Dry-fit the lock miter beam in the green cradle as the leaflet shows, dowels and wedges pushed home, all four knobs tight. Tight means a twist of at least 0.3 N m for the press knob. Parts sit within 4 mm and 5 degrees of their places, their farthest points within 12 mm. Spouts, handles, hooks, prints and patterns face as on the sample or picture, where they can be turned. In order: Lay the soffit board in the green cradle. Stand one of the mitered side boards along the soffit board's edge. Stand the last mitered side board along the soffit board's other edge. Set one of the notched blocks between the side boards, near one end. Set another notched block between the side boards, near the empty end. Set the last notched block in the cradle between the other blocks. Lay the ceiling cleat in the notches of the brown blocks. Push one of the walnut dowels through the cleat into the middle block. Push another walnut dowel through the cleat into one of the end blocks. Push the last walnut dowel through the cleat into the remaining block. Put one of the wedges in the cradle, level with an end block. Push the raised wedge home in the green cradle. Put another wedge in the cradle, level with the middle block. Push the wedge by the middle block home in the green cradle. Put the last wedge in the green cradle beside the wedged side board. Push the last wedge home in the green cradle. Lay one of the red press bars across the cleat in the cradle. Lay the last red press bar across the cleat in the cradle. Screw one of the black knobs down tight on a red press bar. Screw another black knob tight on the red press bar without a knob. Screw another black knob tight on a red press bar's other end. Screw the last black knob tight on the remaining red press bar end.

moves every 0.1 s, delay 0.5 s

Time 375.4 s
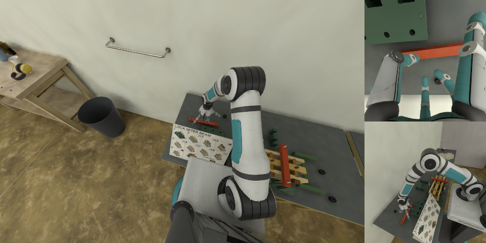C560 R544715384506600508459496591045t500468646i609465633m518524647r483524647l388464630e545569321

R500502499499468500500l496499496
R500502499499468500500l496499496
R501503499499467500500l496499496
R501502499499467499500l497500498
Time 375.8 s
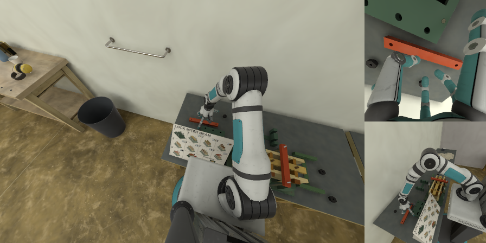C560 R544717383501600508421496562046t500469646i612464629m518525646r482525647l391464632e546570321

R501502499499468499500
R500502499499468499500l497499497
R501503499499467499500l499499499
R501502499499467499500
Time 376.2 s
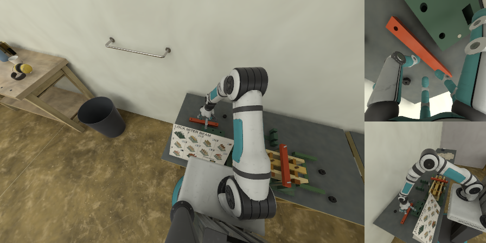C560 R544718383498600506402497518047t500468647i612464629m518525647r482525647l390464632e547571322

R501502499499468499500
R500502499499468499500
R500503498500467499500
R501502499500467499500
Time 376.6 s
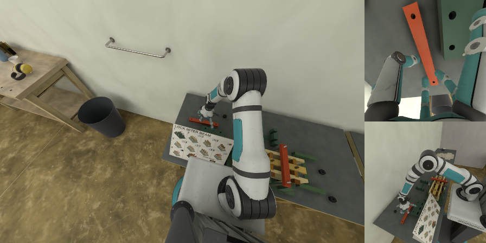C560 R544719383498600503403498477047t500468647i612464629m518525647r482525647l387464629e547573323

R501502499500468499500
R500503499500469499500
R500505499500472499500
R501508499500481500500
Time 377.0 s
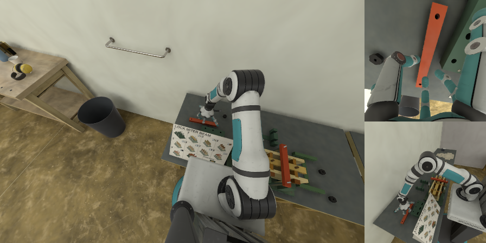C560 R544721383498600501429499429047t500468647i612464629m518525647r482525647l387463629e547575324

R501509499500490500500
R501505499
R500500499501499500500
hold
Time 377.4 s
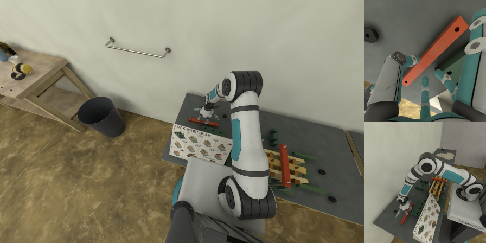C560 R544722383500600500463500407047t500468647i612464629m518525647r482525647l387463629e547576325

hold
R500506499
R500512499
R500514498
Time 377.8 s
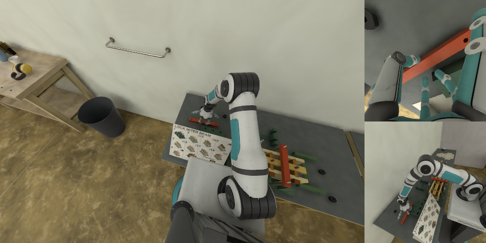C560 R544725383500600500476500403047t500468647i612464629m518525647r482525647l387463629e547578326

R501511499
R501509498
R501507499
R500503499
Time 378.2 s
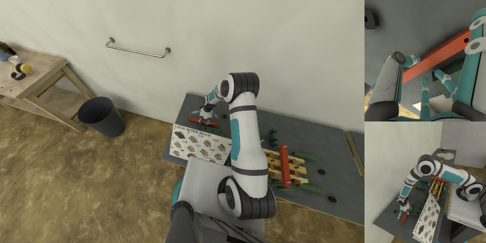C560 R544727383500600500476500403047t500468647i612464629m518525647r482525647l387463629e546580327

hold
hold
hold
Rt500504500m498497500r502497500
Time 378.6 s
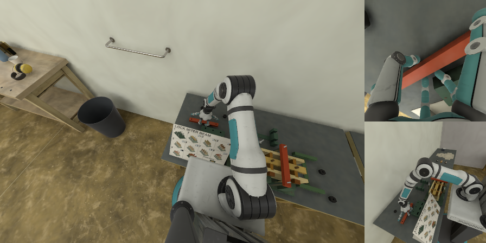C560 R544733383500600500476500403047t500468647i612464629m518525647r482525647l387463629e546584328

Rt500508500m496495500r504494500
Rt500510500m494492500r506492500
Rt500506500m495493500
Rt500505496i498500502m497496497r503496497l501501501
Rt500516489i496501504m492489491r508488491l504501503
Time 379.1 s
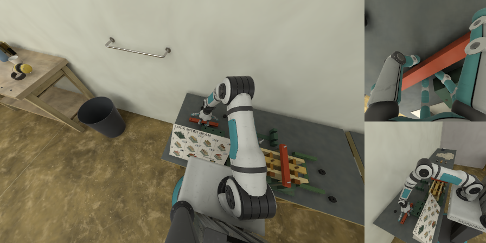C560 R543733383500600500476500403047t500469647i612464629m518525647r482525647l387463629e546584328

Rt500527481i494502505m487482485r513481485l506502506
Rt500527482i494502505m487481486r513481486l506502505
R501494499t500527483i494502505m489480488r512480487l506502505
R501486499i494502505l506502505
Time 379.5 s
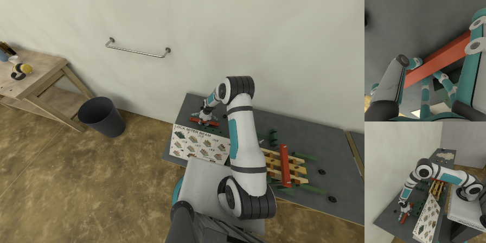C560 R543733383500600500476500403033t500476648i612464629m514520648r486520648l387463629e546584328

R503475497500502500500i494502504r511479487l506502505
R506464493500505500500i494502504l506502504
R511459487500509500500i494502504m490479487r510479487l505502503
R516457482500514500500i493502504l502501502
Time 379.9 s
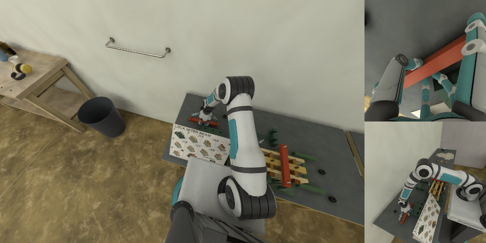C560 R543733383500600500476500403028t500478644i607465634m511519644r488519645l393465634e546584328

R520459476500517500500i493502504m491479487l504502502
R523462473499518500500r510479487l505502503
R526466470499519500500i496502502r509478487l503501502
R528469469500519500500i496501502l504501502
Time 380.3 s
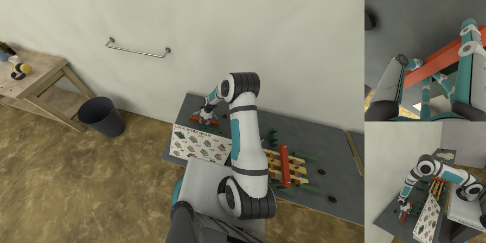C560 R546719380500600500469500405028t500478645i599468640m511519645r488519645l401468640e548572322

R529471467500519500500
R529473466499519500500m492479488l502500501
R530475465499519500500l502500501
R531476465499518500500
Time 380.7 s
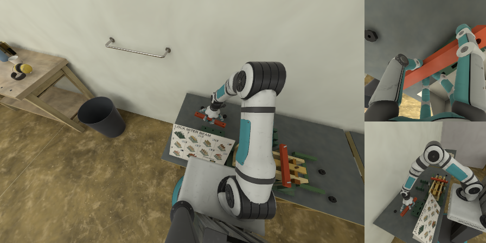C560 R554705372500600500449500414028t500478645i593470643m512519645r488519645l405469643e553557311

R531477464500518500500
R531478464500519500500
R532480464499519500500m493478488r508478487
R532480464499518499500
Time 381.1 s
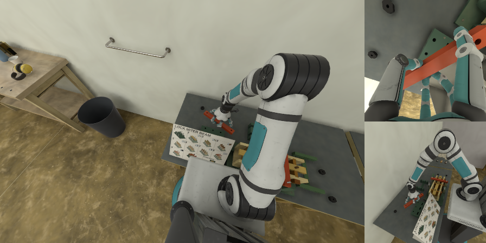C560 R566693358500600500426500432028t500478645i590471645m512518645r488518645l407470644e558546298

R532481463500518499500
R532482463500519500500
R533483463499519500500
R533484463499518500500t500527482m493478487r507477487
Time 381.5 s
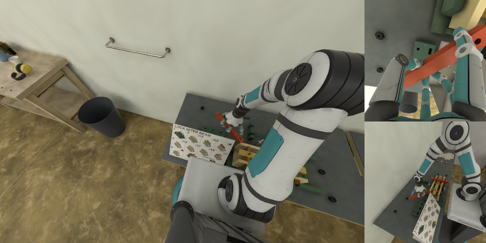C560 R580683341499600501409500459028t500478645i590471645m512518645r488518645l409470645e562538284

R533485462499518499500
R534487462499519499500
R534490462499518500500
R534495462500518500500
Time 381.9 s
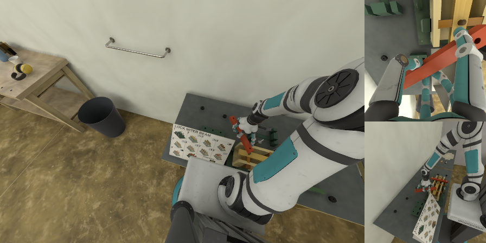C560 R592677328499600501402500482028t500478645i590471645m512518645r488518645l409470645e564533271

R531504465500515499500m494478487r506477487
R526515471499511499500
R518521481499506499500
R509520492
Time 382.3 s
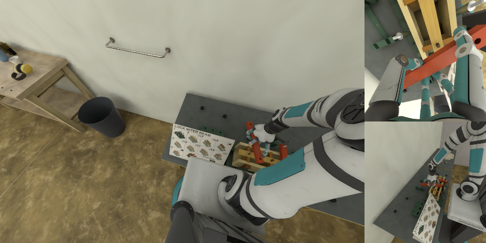C560 R606671312500600500400500510028t500477645i590471645m512518645r488518645l409470645e564530261

R502514498m495478488
R500506499
R500501499500500500500
hold
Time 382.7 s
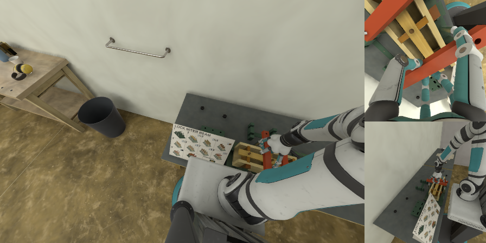C560 R618674299500600501404499529028t500477645i589471645m512518645r488518645l409470645e570532261

Rm496478488r505477487
hold
hold
R499499500
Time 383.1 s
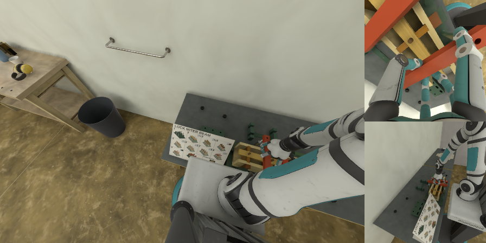C560 R619680297500600500405500530028t500477645i589471645m512518645r488518645l409470645e573533263

hold
hold
Rm497478488r504477488
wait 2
R498501500
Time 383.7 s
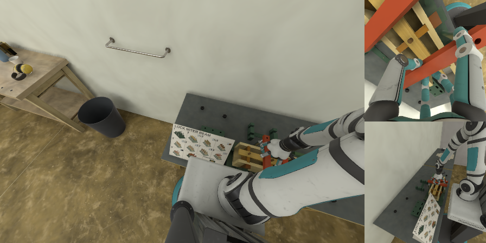C560 R619680297500600500405500530028t500477645i589471645m512518645r487518645l409470645e573533263

R497503501500501499500
R497504501
R499504500
R500504500
R500504499m498478489r503477488
R500504499
R500505499
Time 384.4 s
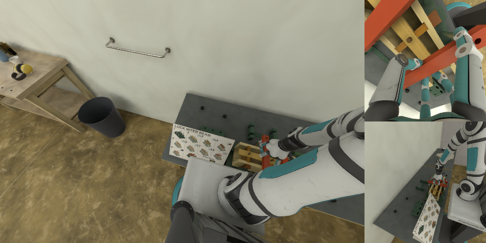C560 R618681298501600500405501531028t500477645i589471645m512518645r487518645l409470645e573533264

R500505500
R500505500
R500504499
R500504499
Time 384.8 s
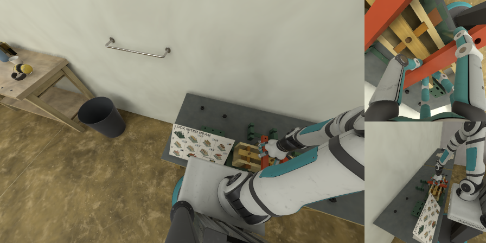C560 R618683298501600500405501531028t500477645i589471645m512518645r487518645l409470645e575534265

R500505499
R500505499
R499505499m499478489r502477488
R499504499
